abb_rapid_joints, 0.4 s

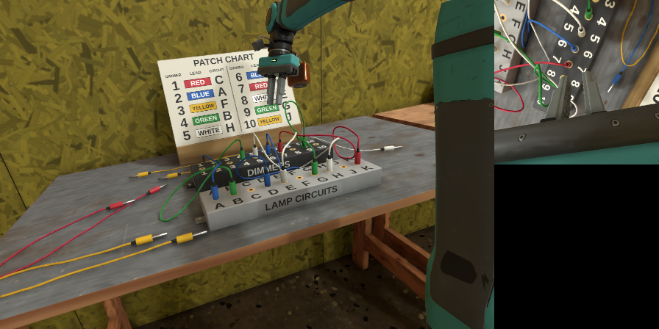R joints 18 4 91 16 97 51, 643 -122 190, -13 32 -94, 93 36 0, 18. Camera 4 355 312, 81 -46 -36, -53 -84 -11
MoveAbsJ [17.5,4.1,91.4,15.6,97.1,51.4], vmax, fine, tool0;
g_MoveTo 17.7;

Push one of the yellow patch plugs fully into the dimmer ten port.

MoveAbsJ [4.6,5.1,89.3,16.0,88.9,76.3], vmax, fine, tool0;
